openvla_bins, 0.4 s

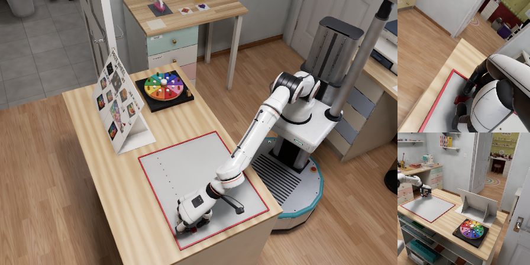R -23 370 1333, -8 66 74, -90 28 -35, 11, tips 25 43 154, 25 89 156, 9 61 105, -14 57 94, -30 56 84. Base. Camera 1267, 5 -66 -75

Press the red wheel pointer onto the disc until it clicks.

127 132 133 128 128 128 7 128 131 128 129 125 128 128 128 128 128 128 128 128 128 128 128 128 128
